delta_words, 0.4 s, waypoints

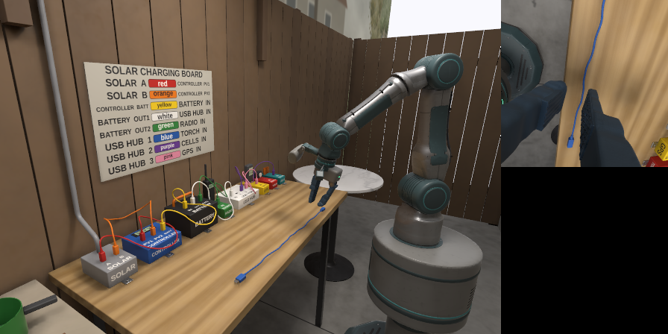R 230 394 972, -17 97 19, -74 -25 63, 23. Base. Camera 513, 0 27 96, 100 0 0

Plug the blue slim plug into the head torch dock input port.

R right 1 up 1 away 2 tipaway 0 B516408500
